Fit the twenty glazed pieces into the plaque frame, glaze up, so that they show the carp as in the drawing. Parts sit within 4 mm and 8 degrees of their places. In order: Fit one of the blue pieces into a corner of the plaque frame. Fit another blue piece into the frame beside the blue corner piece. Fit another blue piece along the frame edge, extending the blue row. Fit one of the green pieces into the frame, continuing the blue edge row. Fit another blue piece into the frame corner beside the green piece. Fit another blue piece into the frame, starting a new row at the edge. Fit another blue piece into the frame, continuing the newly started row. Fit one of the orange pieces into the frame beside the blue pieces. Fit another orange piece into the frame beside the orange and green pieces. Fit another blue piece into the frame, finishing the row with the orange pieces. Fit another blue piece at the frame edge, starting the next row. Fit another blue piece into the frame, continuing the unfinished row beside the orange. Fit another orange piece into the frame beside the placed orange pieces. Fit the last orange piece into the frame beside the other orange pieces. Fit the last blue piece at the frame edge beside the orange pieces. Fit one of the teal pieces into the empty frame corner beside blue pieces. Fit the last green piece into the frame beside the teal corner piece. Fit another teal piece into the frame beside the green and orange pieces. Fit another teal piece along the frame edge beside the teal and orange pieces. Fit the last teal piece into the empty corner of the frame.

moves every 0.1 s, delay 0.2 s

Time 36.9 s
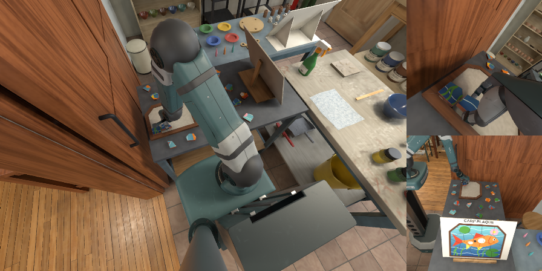C564 R446695359489598482456512589020t515521625i515570626m507544569e485557325

R499505498501500502500
R500506499501500502500
R500507499
R500507499
R499505499
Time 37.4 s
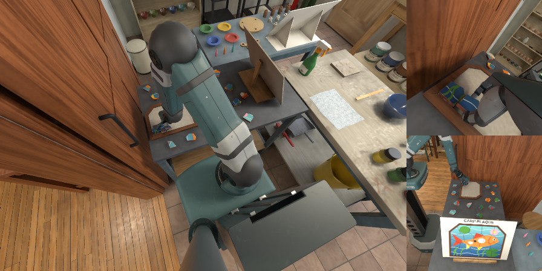C564 R445697358487598483456509589020t515521625i515570626m507544569e483558326

R499503499
R499502499500499500500
hold
R500500499
hold
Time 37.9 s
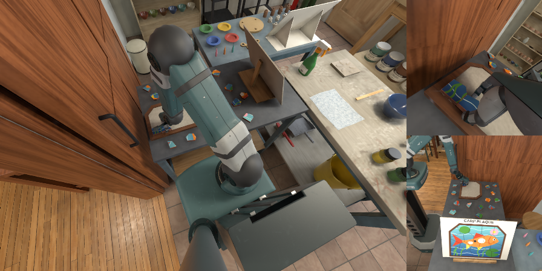C564 R445700357487598483455509589020t515521625i515570626m507544569e482560327

hold
Rt500504499i501495499
Rt500501500i500498500
Rt500499500i500501500
Rt500497500i500503500
Rt500495500i500505500
Rt500493500i500508500m500500502
Rt500497500i500505500m500500504
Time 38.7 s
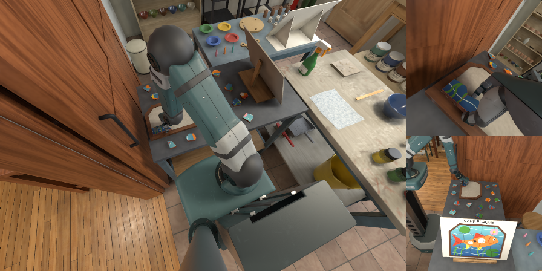C564 R445700357487598483455509589023t515520625i515572626m507544569e482560327

Rm500500504
Rt500501500m500500503
hold
Rm500500501
hold
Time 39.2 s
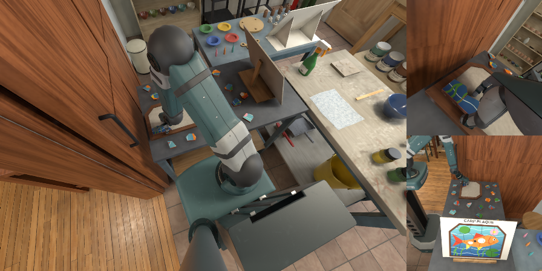C564 R445700357487598483455509589030t515516625i515578626m507544574e482560327

hold
R500491500t500489500i500511500
R503482502500501500500
R519480508500507501500
R537484515500514503500i500503499
R546491520500517504500
R549496521500518504500
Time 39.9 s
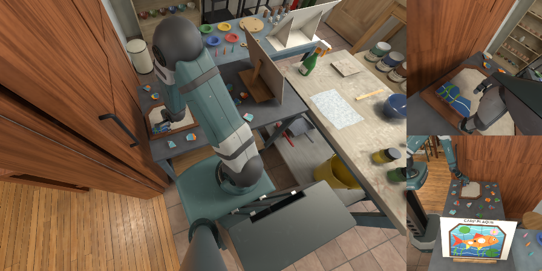C564 R450693360484597484461509592046t515505625i515588626m507544574e486555326

R549499522500519504500
R551500522500520504500
R552501521501520504500
R552501521502520504500
R552501521502519504500
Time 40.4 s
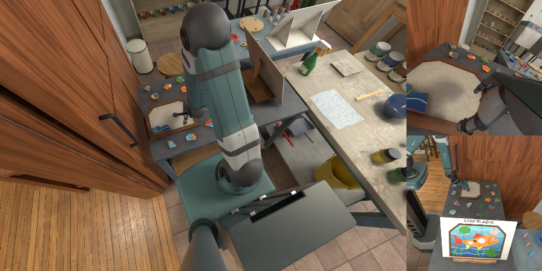C564 R475691371472596492495507600047t515504625i515589625m507544574e500553332

R552501522502519504500
R552501521502519504500
R552501521503519504500
R553501521503519504500
R552500521503519504500
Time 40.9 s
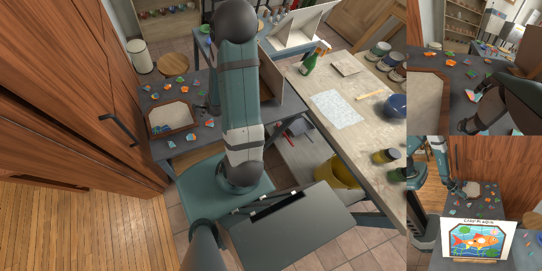C564 R501691382464593507530505595047t515504625i515589625m507544574e515554338

R552500520504518504500
R552501519505517504500
R552502520505517503500
R552504520505516504500
R551508519505516504500
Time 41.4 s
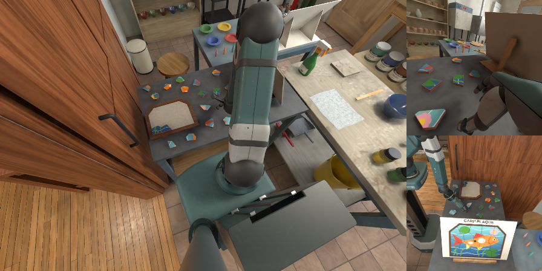C564 R527691394462589526560502580047t515504625i515589625m507544574e530558343

R548512518506514503500
R536516513505510502500
R523518507503506501500
R512512503
R505504501501501500500
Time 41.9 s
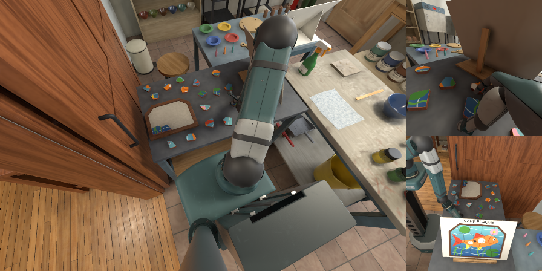C564 R549697403465583543577500564047t515504625i515589625m507544574e543566347

hold
hold
R500504500t500504500i500494500
R500508500
R500510500500501501500t500504500i500494500
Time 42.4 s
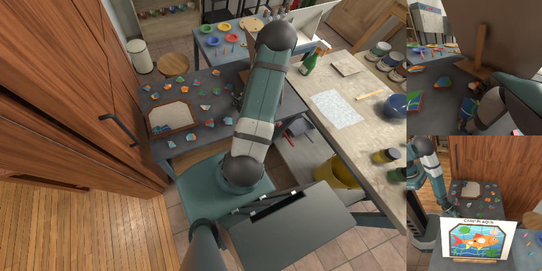C564 R551699404465583544578500562047t515505625i515589625m507544574e545570349

R500510500501501501500t500504500i500495500
Ri500495500
R500502500t500503500i500495500
Rt500503500i500495500
R500500500498499499500t500504500i501500500
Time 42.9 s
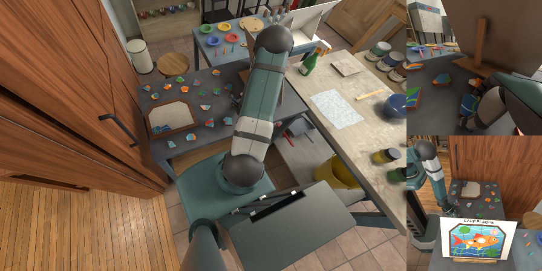C564 R551703404465582545579500561036t515510625i515580625m507544574e546574352

R499499502492492493500t500502500i500498500
R499498503486484487500t500503500i500496500m500500498
R498498504485479484500i500495500m500500497
R497498504486477483500t500503500i500495500m500500497
R497498504489476483500t500504500m500500497
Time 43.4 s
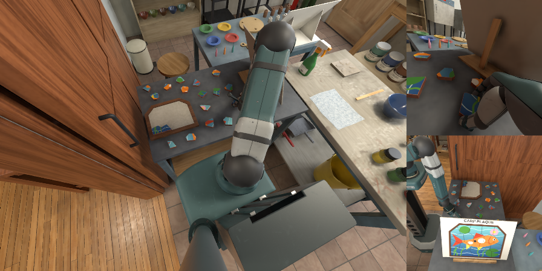C564 R551703404469590531571500571035t515511625i515579625m507544573e545571350

R497499503491476483500
R497499502492475483500m500500498
R496499501494476484500
R497500501497486491500
R499500501499495497500
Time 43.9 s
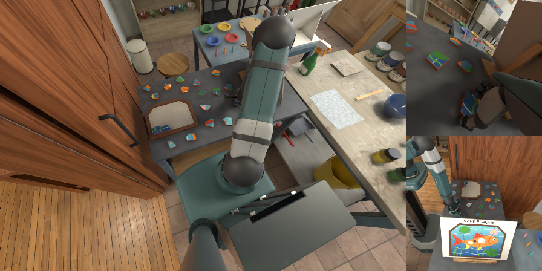C564 R550703404496600501528500596035t515511625i515578626m507544569e542567348

hold
hold
R500492500
R497484498
R485479493500498501500
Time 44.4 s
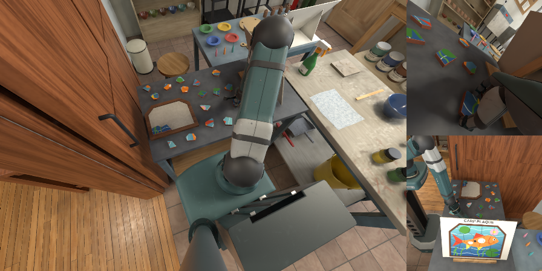C564 R550703405502600500519500598035t515511625i515578626m507544568e542567348

R470480487499496501500
R460486483499494502500
R455493481499493502500
R452498481499492502500
R451499481499492502500
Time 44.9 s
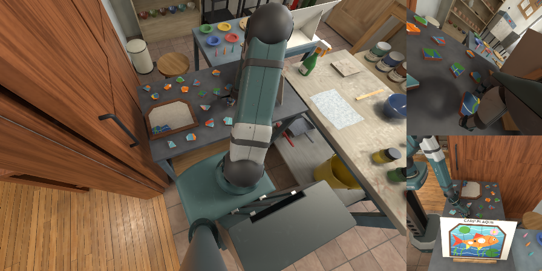C564 R539694400500600499514501599035t515511625i515578626m507544568e535558342

R451500480499491502500
R451500480499491502500
R451500481499491502500
R451500480498490502500
R450500480498490502500
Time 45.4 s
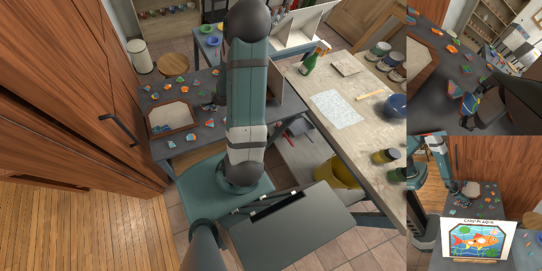C564 R511693388496600497495503600035t515511625i515578626m507544568e522555340

R450500480499490502500
R450500480499489502500
R450500480498489502500
R450500479498489502500
R450500479498489502500
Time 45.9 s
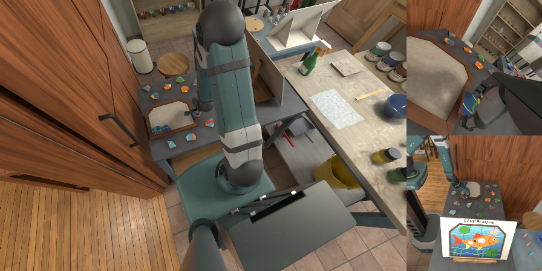C564 R486693377494600494476505597035t515511625i515578626m507544568e508554336

R450500479498489502500
R451501480498490502500
R459503483498492502500
R470503487499494501500
R483502493
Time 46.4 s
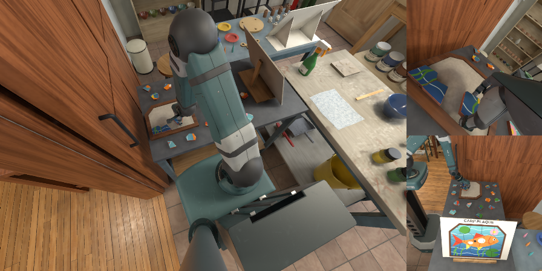C564 R461694367494599489457507590035t515511625i515578626m507544568e494554330

hold
hold
hold
Rt499504499i501496499
R500500500500500500500
R500501500
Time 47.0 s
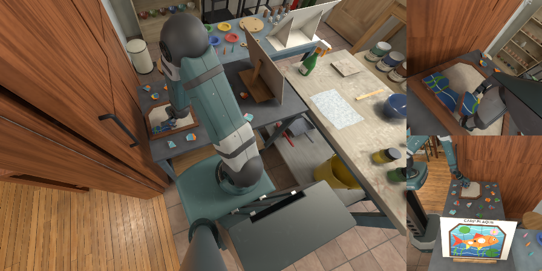C564 R455695364493599488454507588035t515511625i515578626m507544568e489556328

R499504499501499500500
R499507499
R500508500
R500507500
R500505500
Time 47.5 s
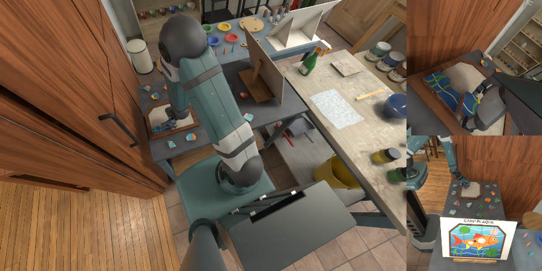C564 R455696364493599489453507588035t514511624i515578625m507544568e488557329

R500504499
R500503498
R499502498
hold
R500500500t501504500i500496500
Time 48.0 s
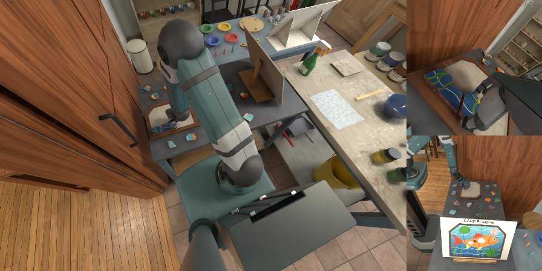C564 R455699364493599489453507588035t514511624i515578625m507544568e487559331

hold
hold
Rt500502500i500498500
Rt499500500i500500499
Rt499498500i500502500
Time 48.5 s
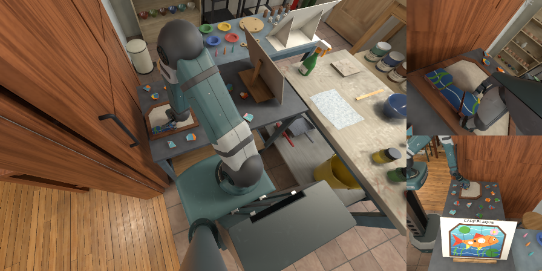C564 R455699363493599489453507588035t514511624i515578625m507544568e487560331

Rt499496500i500504500
Rt500495500i500507500m500500502
Rt501498500i500506500m500500503
Rm500500504
Rm500500504
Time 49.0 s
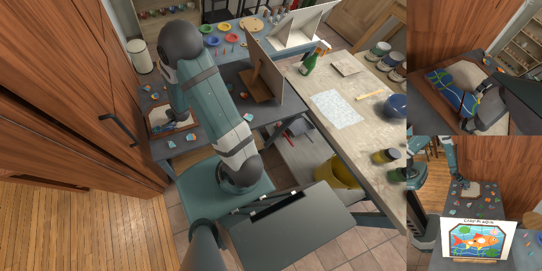C564 R455699363493599489453507588042t514507624i515583625m507544569e487560331

hold
hold
R500491500t500498500i500503500
R502482502
R515481513501505500500
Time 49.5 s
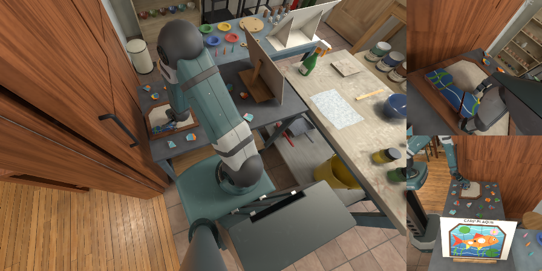C564 R455699363493599489453507588043t515507624i515586625m507544574e487560331

R528485526501510501500
R535491534501512501500
R538495536501512500500
R539498536501512500500
R539500536501512500500
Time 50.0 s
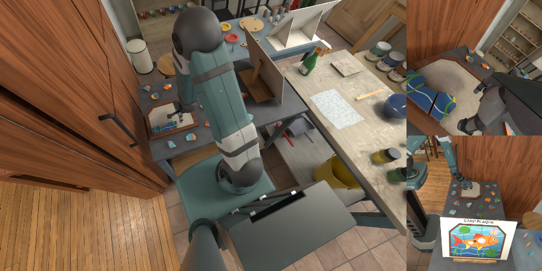C564 R464692373491599491463505593046t515505624i515589625m507544574e496554331

R540500536501512500500
R541500537501512500500
R540500536501511500500
R540500536502510500500
R540500536502510500500
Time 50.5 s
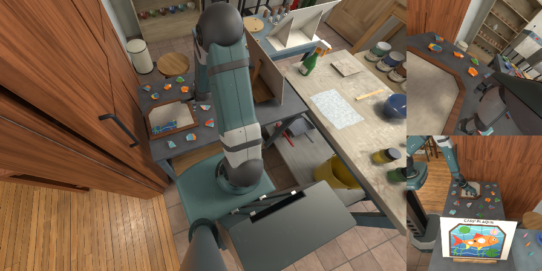C564 R486691394489599495488504599046t515505624i515589625m507544574e508556338

R540500536501510500500
R540501535501509500500
R540502535502509500500
R539506534502508500500
R536511532501507499500
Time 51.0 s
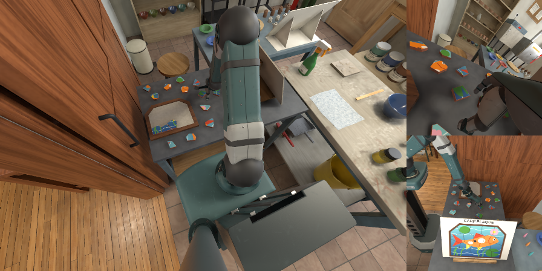C564 R507691414488599499506502600046t515505624i515589625m507544574e518560344

R527516524501505500500
R517517514501503500500
R508510506
R504503501
hold
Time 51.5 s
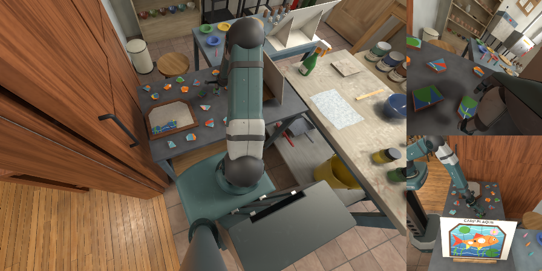C564 R520698426488599501516501599046t515505624i515589625m507544574e526570352

hold
R500504500t500506500i500494500
R500509500
R500511500i500494500
R500509500t500505500i500495500
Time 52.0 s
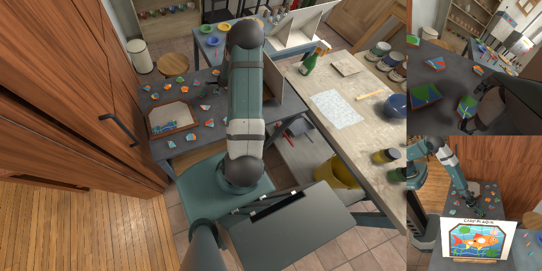C564 R521700427488599502516500599042t515508624i515586625m507544574e526571353

R500505499i500495500
R500502499t500504500i500495500
R500500500500500500500t500499500i500499500
R500500500500502501500t501502500i501497500m500500499
R502501499502510507500t501503500m500500497
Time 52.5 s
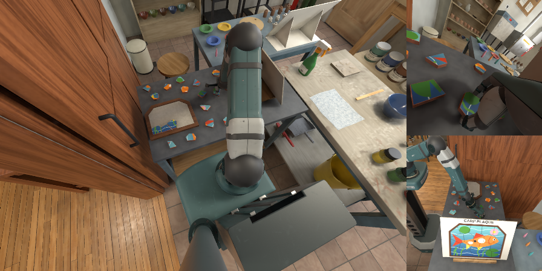C564 R521703426488599502516500599033t515513624i515580625m507544574e526574354

R503501498504519514500t500504500i500496500
R503501498506522517500t500504500i500496500m500500497
R503501498508522518500t500504500m500500497
R503502497510521518500
R503502496511520518500
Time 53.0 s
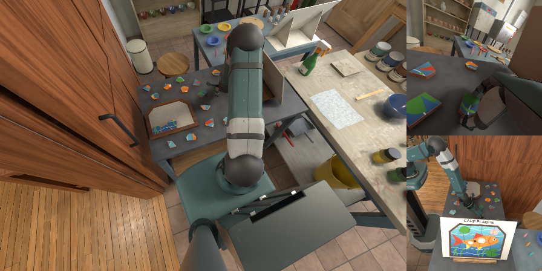C564 R521703426470594514542500591033t515513624i515579625m507544571e527574354

R503502496514518519500
R503503496515515517500
R502502497509509511500
R500501499503503504500
hold
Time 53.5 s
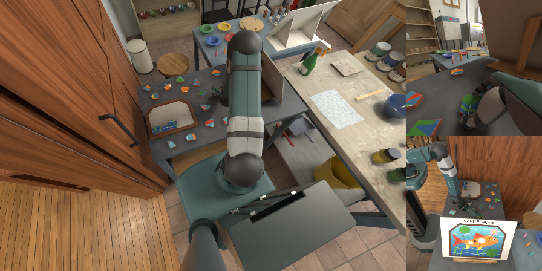C564 R522703425451574547569500572032t515514624i515579625m507544569e529580357

hold
Rt500503500i500497500
R500498501t500501500i500499500
R500492500t500499500i500501500
R500487500499499499500t500497500i500503500
R499488502493493491500t500495500i500505500
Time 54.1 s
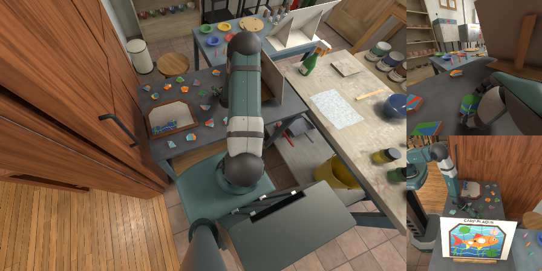C564 R522703426450572548570500572033t515514624i515579626m507544569e529581358

R498491504486485483500t500495500i500506500m500500503
R497493505484479478500i500504500m500500504
R497495504486476477500m500500504
R497496503489474477500m500500503
R496498503491472478500
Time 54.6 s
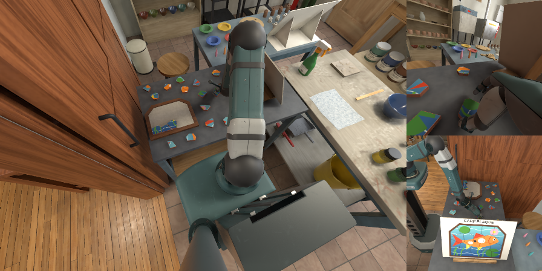C564 R521698426464591522550499586041t515508624i515585626m507544572e528572353

R496498502494471478500
R495499501497471479500
R495499500499471479500
R496500499501470479500
R496501498504471479500
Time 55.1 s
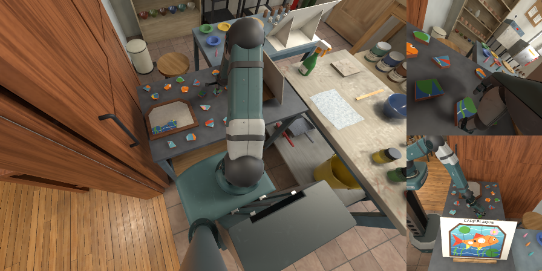C564 R521698426500600501499499600042t515508624i515585626m507544574e526570352

R495502497507471479500
R496502497510472479500
R497503496513474478500
R497504495516476478500
R498505495517479479500
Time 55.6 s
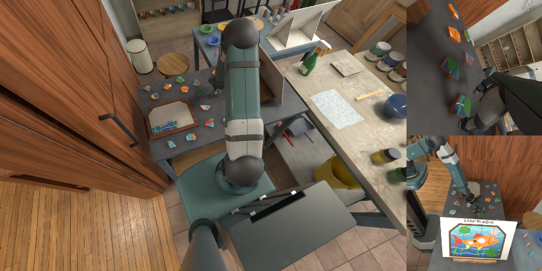C564 R520698426535591522447499585042t515508624i515585626m507544574e523570352

R499503497511488487500
R500501499
hold
R500500500500500500500
R500500500
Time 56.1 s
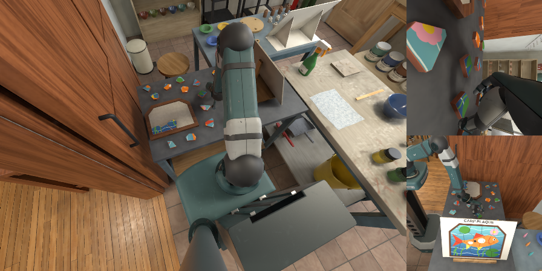C564 R520699425546574548428500569042t515508624i515585626m507544574e521574354

R500501500t500505500i500496500
R500504499
R500508499i500496500
R500510500501499499500t500504500i500495500
R501510500i500495500
Rt501503500i500495500
R500501500t501504500i500495500
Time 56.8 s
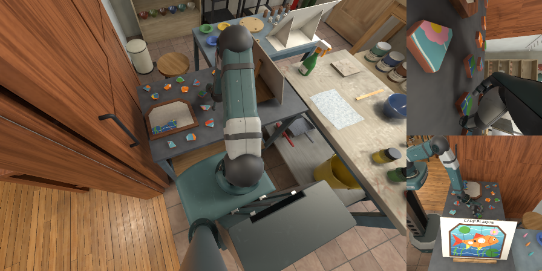C564 R520702425547574549427500569034t515513624i515581626m507544574e520576355

Rt500504500i500495500
Rt500504500i500494500
Rt499500500i500498500
R500500500499501501500t500503499i500496499m500500499
R501499502493507508500m500500497
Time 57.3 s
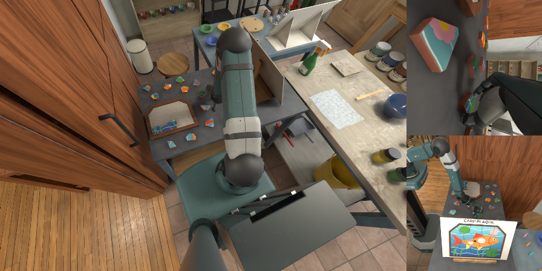C564 R520703425547573550427500569027t515517624i515574626m507544574e520578356

R502497504487514515500t501506499i501495499
R502497504486518517500m500500497
R502498503487520518500m500500497
R502498503489521518500t500504500
R502498503491522517500
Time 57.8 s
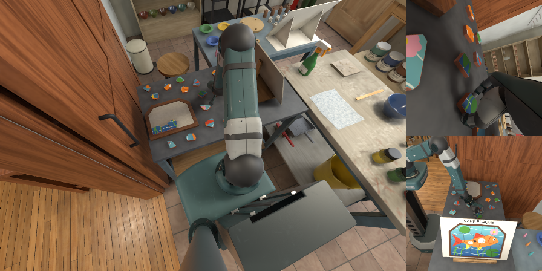C564 R520703426537589526444499583026t515517624i516573625m507544570e522575354

R503499503493523517500
R504499502495523517500
R504499501496524517500
R503499501498524517500
R504500500500524517500
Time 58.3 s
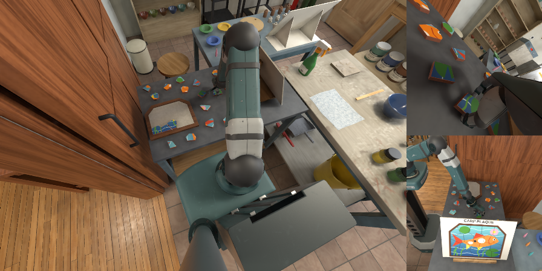C564 R521703426511599502483500599026t515517624i516573625m507544569e524573354

R504501499501524517500
R504500499503523517500
R504500498504521516500
R502501499503513510500
R501501499
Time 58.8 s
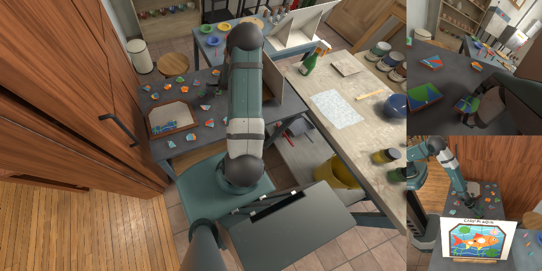C564 R521703426480598506528500596026t515517624i516573625m507544569e527574354

hold
R501500500500500500500
R500498500t501505500i499496500
R500492500
R498485498
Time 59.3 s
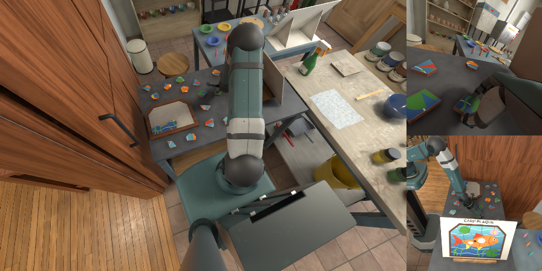C564 R522703426474596510535500593026t515517624i516573625m507544569e528574354

R489480488499497499500
R478480477498494499500
R470486469498492498500
R466493465498490498500
R464497463498489498500
